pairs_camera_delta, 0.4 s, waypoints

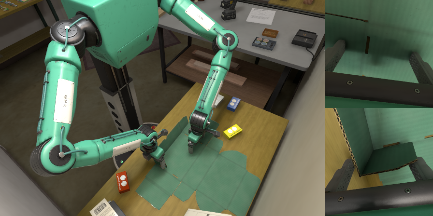R -34 260 1019, 16 70 70, 78 35 -52, 88. L 182 187 1101, 7 65 76, -60 64 -49, 110. Base. Camera 1843, -8 -65 -76

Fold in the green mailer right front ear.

R: position x=+27 y=-31 z=+18 rotation rx=+3.4 ry=-3.5 rz=+2.8 grip=-41 | L: position x=+1 y=+5 z=+7 rotation rx=-0.2 ry=+0.0 rz=+0.5 grip=+1 | base forward=+0 left=+0 turn_left=+0.0
